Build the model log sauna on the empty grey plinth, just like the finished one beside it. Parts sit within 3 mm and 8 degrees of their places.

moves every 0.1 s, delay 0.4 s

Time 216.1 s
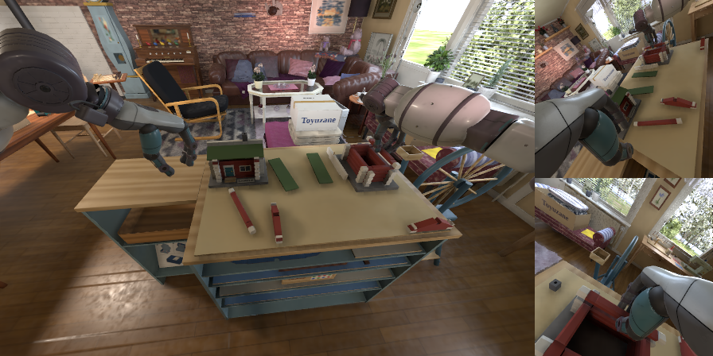C542 R621603414501600500600499507015t521539653i530574655m506575655e636547305 L442568343500600499442499418030t521468653i530417655m506417655e335537256 E494542

R500505500
R500505500
hold
R500502500
hold
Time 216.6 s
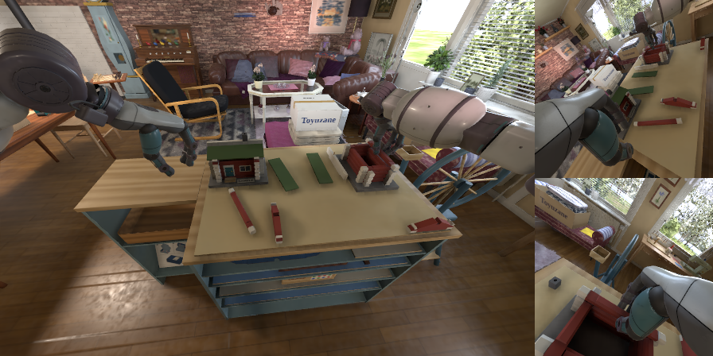C542 R621606414501600500600499507015t521539653i530574655m506575655e635549305 L442569343500600499442499418030t521468653i530417655m506417655e335537256 E494542

hold
Rt501513496i500492497m500495498
Rt500505499i500497499m500498499
Rt500499500i500501500m500501500
hold
Rt500499500i500501500m500501500
Rm500501500
Rt500497500i500503500m500503500
Rt500493500i500508500m500507500
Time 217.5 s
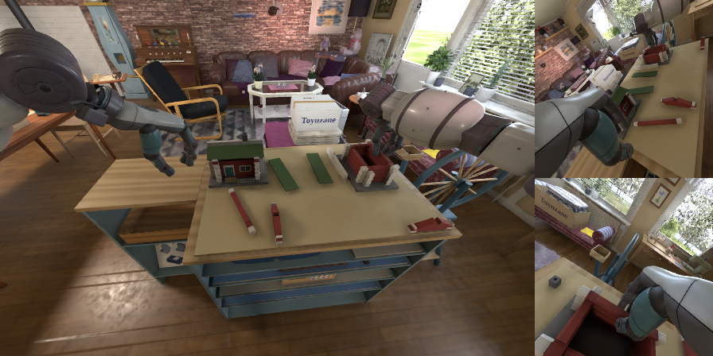C542 R621607414501600500600499507017t521538653i530575655m506576655e635549305 L442569343500600499442499418030t521468653i530417655m506417655e336537256 E494542

Rt500494500
Rt501498500i500504500
Rt501501500
hold
R500499500t500501500
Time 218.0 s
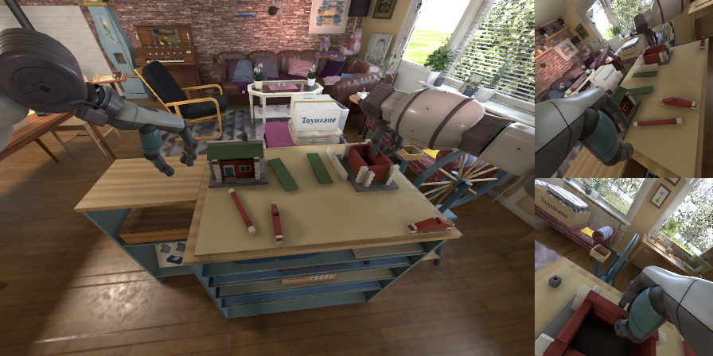C542 R621607414501600500600499507028t521532653i530581655m506581655e635549305 L442568343500600499442499418030t521468653i530417655m506417655e336537256 E494542

R500493500
R498487499500499500500
R489483496500493500500
R479483492500485500500
R467486487500477500500e515491485
R460491483500472500500e518492481
R455495481500468501500e517495482
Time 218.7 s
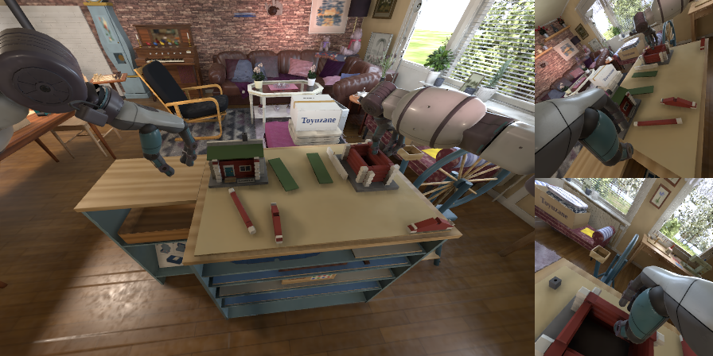C542 R620605414500600500600500507030t521532653i530583655m506583655e635548305 L442569343500600499442499418030t521468653i530417655m506417655e335537256 E494542

R454498480500467501500e515498483
R454498481500467501500e513498485
R453498481500467501500e511500486
R453501481499467501500e509499489
R453500481499467501500
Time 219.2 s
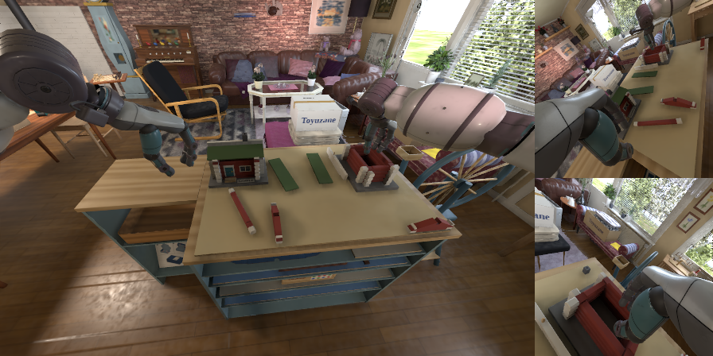C542 R604599408501600500589499546030t521532653i530583655m506584655e642545298 L442569343500600499442499418030t521468653i530417655m506417655e336537257 E494542

R454502481499467501500
R453501482500467502500
R453502481500467502500
R453503481499467501500e501501498
R453503481499467501500e499499501
